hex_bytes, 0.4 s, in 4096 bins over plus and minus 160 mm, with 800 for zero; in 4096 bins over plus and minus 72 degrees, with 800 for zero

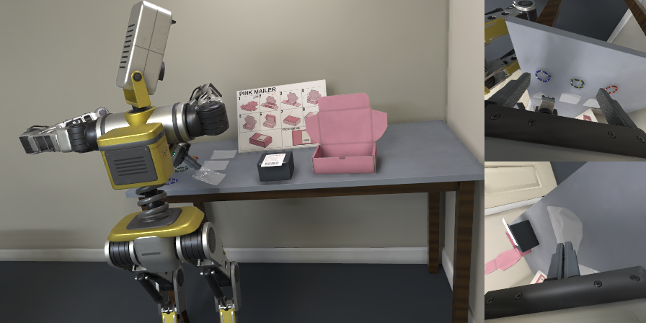R -278 519 1416, 70 65 -30, -60 76 24, 1. L -557 446 1530, 51 85 -12, 24 0 97, 110. Base. Camera 571, -6 35 94, 98 17 0

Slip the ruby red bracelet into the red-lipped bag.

77A69D69E55C7A376FFF9800800800800800800002800800800
